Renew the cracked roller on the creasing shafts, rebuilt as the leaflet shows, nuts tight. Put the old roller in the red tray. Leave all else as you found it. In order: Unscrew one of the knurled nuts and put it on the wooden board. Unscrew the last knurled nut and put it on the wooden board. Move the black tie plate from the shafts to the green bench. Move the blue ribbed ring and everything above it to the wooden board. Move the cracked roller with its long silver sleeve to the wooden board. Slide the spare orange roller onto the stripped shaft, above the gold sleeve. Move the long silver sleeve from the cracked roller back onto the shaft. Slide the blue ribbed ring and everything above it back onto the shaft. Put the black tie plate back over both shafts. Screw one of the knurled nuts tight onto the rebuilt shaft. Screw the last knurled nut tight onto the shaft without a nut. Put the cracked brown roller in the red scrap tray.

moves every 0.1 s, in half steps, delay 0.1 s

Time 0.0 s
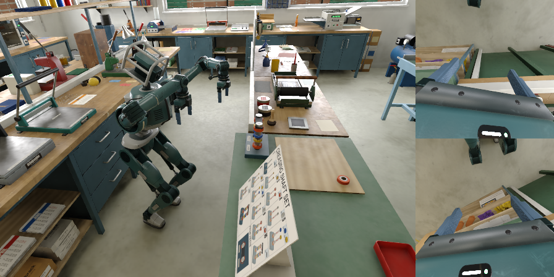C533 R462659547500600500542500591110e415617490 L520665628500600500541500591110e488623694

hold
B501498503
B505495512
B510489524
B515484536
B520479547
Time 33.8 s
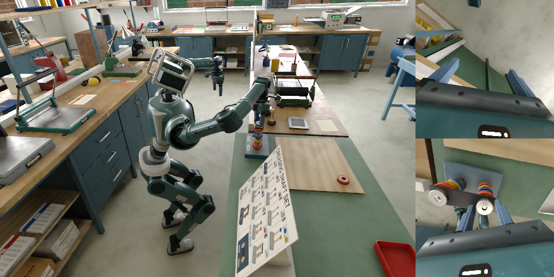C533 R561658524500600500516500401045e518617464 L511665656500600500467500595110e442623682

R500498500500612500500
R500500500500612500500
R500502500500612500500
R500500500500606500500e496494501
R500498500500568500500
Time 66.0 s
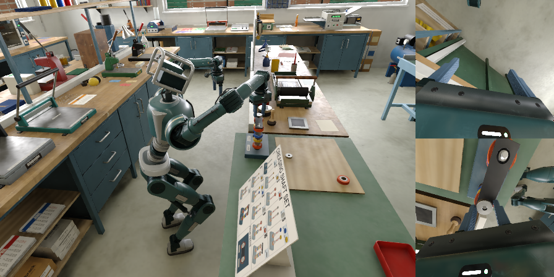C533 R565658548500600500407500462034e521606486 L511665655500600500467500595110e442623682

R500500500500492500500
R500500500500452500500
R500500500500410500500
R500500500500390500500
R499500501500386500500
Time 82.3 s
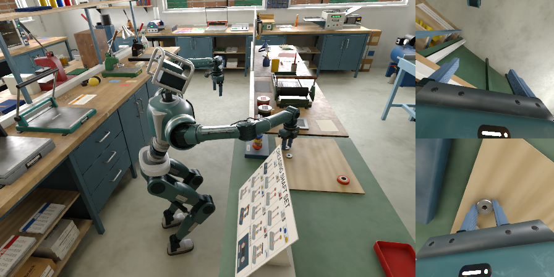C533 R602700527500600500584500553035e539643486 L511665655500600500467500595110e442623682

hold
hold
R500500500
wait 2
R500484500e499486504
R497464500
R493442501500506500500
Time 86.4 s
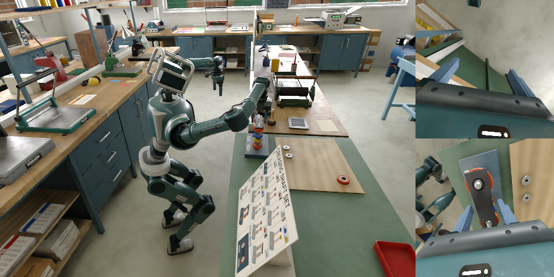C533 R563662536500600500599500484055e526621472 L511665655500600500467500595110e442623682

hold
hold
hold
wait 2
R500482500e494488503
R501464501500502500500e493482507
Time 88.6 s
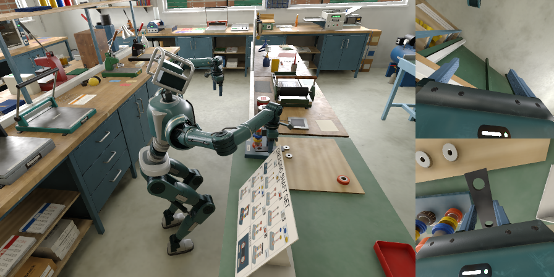C533 R568680494500600500490500400037e511635446 L511665655500600500468500595110e442623682

R456580484500552500500e468556465
R470568493501536501500e483546480
R487554499501520501500e494530491
R497538500
R500524500
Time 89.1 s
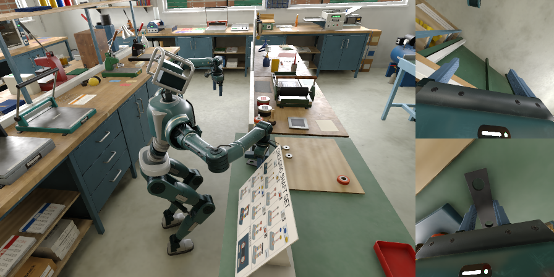C533 R559700490500600501453501412037e505647438 L511665655500600500467500595110e442623682

R500510500
R500504500
hold
R500504500500500500500
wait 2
R500502500
R500500500500500500515
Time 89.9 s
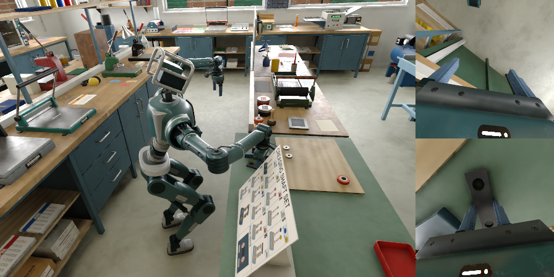C533 R559703490500600500452500412037e505648438 L511665656500600500467500595110e442623682

hold
hold
hold
hold
hold
R500482500
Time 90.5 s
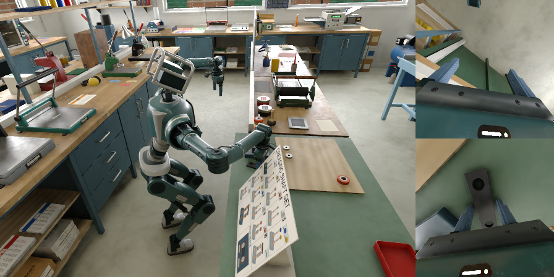C533 R559703490500600500452500412052e505648438 L511665655500600500467500595110e442623682

R499462501
R493450504499498496500
R480448508494496491520
R463444523492494483500
R446440539489492477500
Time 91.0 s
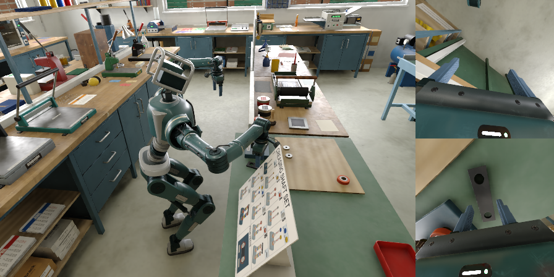C533 R557693491503600499454500411053e504647438 L511665655500600500467500595110e442623682

R446434556487490473500
R455432568485490470500e521444524
R466432579486490469500
R476434586486490469500
R490440592487490467500
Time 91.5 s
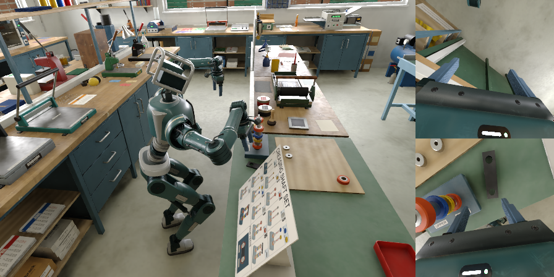C533 R545676506529595488461500408072e507637442 L511665655500600500467500595110e442623682

R501448595487488467500
R511462596489488466500e535416595
R518474595490488465500e531426602
R527490592490488465500e529444603
R532506586490488465500
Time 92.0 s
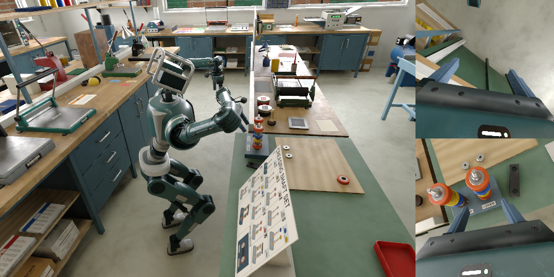C533 R546664531558580482471500404072e517614465 L511665655500600500467500595110e442623682

R534526576492488466500
R532538564493490467500
R524536541496492473500
R515526521497494480500
R507514507
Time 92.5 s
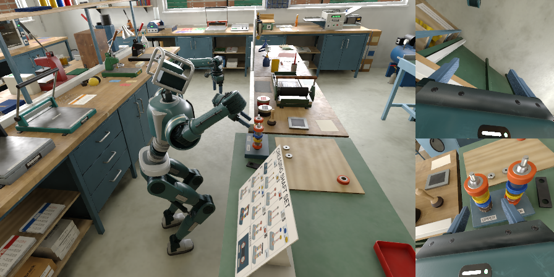C533 R553670549580558484480500402072e525609490 L511665656500600500467500595110e442623682

hold
hold
hold
hold
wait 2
R511506497
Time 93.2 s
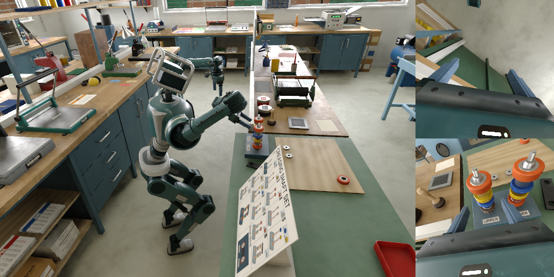C533 R554672550582555484481500402072e526610492 L511665655500600500467500595110e442623682

R521514496
R533524493500498500500
R538528493
R540526492e509514492
R534522494
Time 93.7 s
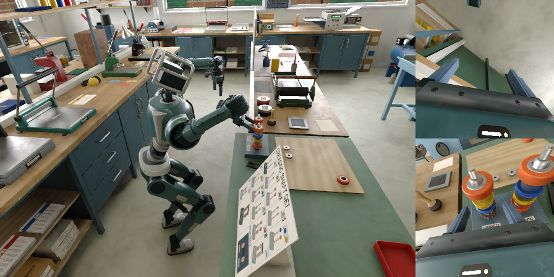C533 R562677548582555485482500402072e528614490 L511665655500600500467500595110e442623682

R524516496
R517512497
hold
R504502499
hold
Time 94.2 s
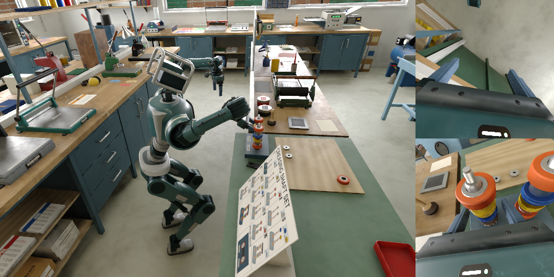C533 R566680548582555485482500402072e529616489 L511665655500600500467500595110e442623682

R500500500500500500467
hold
hold
hold
hold
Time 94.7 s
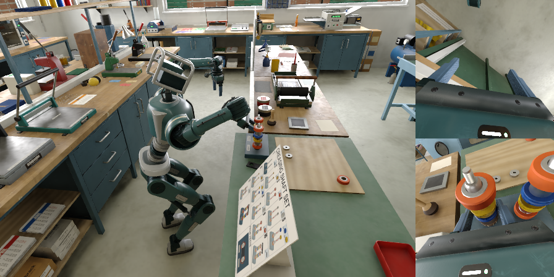C533 R567680548582555485482500402051e529616489 L511665655500600500467500595110e442623682

hold
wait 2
R500482500
R500460500
R500434500
R497418500e470468482
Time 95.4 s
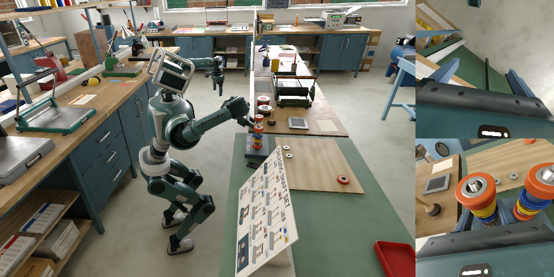C533 R567675548582555485482500402051e528615488 L511665655500600500467500595110e442623682

R497412500e468466482
R500412500e469470483
R499422499e475476486
R503434497e479482487
R521454485
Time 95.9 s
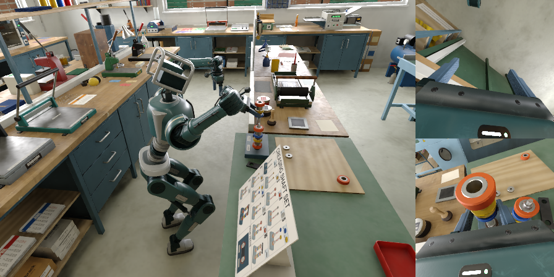C533 R566654547582555485482500402051e521607483 L511665655500600500467500595110e442623682

R544474468
R562492452
R572504448499498499500
R575512448
R574518446e502532462
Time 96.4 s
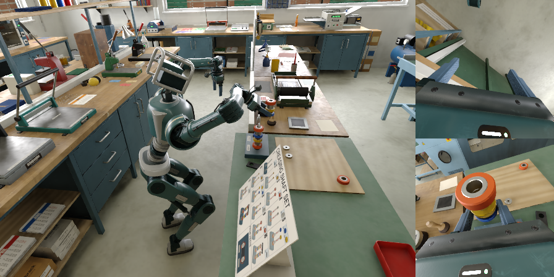C533 R581650537582555485483500401051e520611474 L511665655500600500467500595110e442623682

R574524446e500530466
R574526449501498499500e504532470
R572530451e506534475
R572534451e511542477
R571538452e514548480
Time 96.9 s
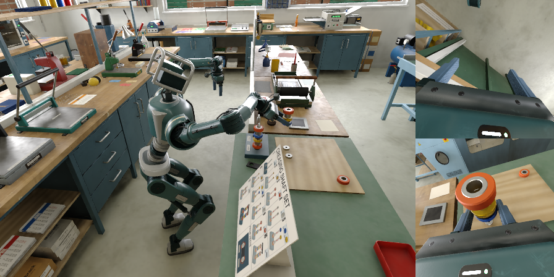C533 R600657524583555486484500401051e521620465 L511665655500600500467500595110e442623682

R569540454
R568540455
R569542456
R568544458501498499500
R568548458
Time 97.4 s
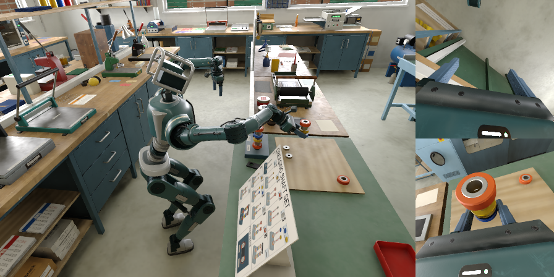C533 R619669511582555486484500401051e524630462 L511665655500600500467500595110e442623682

R567548459499498499500e518538507
R567550462499498499500
R565552463
R564552465501498499500
R559554469
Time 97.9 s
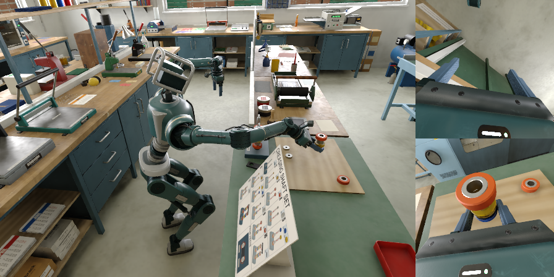C533 R637683500583555487485499401051e529639465 L511665655500600500467500595110e442623682

R551554475
R531550486
R514544497
R503532503
R500522503
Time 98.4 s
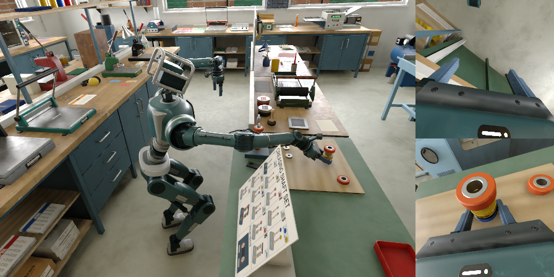C533 R646697494583555488485500401051e534647471 L511665655500600500467500595110e442623682

R500510503
hold
hold
hold
R499500501500498500518
hold
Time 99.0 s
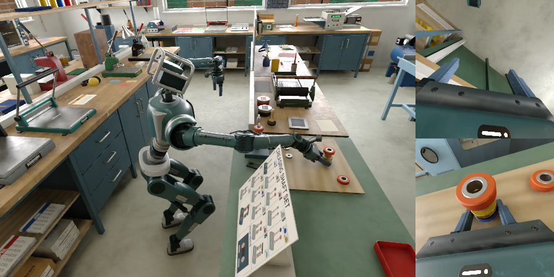C533 R646699495583555488485500401051e535649471 L511665655500600500467500595110e442623682

R499500501500500500500
R500502500
hold
hold
hold
R484490501
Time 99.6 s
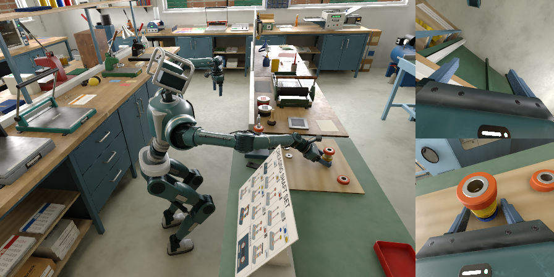C533 R646699495583554488486500401069e535649471 L511665655500600500467500595110e442623682

R469480503
R453468504e476476462
R446464508e472472460
R450458515
R460454525500500500503
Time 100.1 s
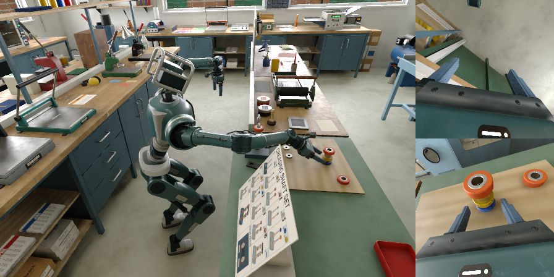C533 R637693496583554488486500401069e530644464 L511665655500600500467500595110e442623682

R462442541
R457430554
R456422561
R453426564500502500500e497456517
R449430565e497456520
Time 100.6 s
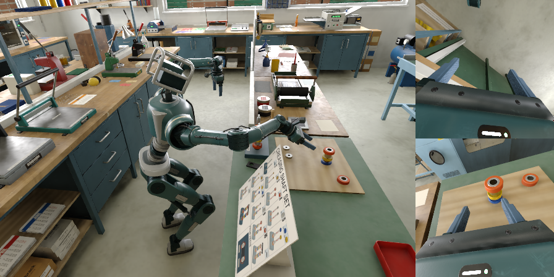C533 R626677507583554488486500401072e527638462 L511665655500600500467500595110e442623682

R443432565
R438438565
R433446566
R428456566
R423464565499502501500e498462530
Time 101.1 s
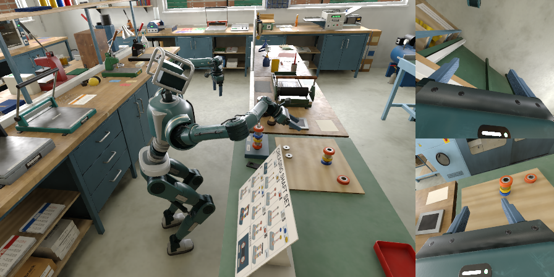C533 R610660524583554488485500401072e526628467 L511665655500600500467500595110e442623682

R416476561e498462533
R411488561e500468531
R408506555501502501500e503476531
R407524548e506482534
R408540541e508488534
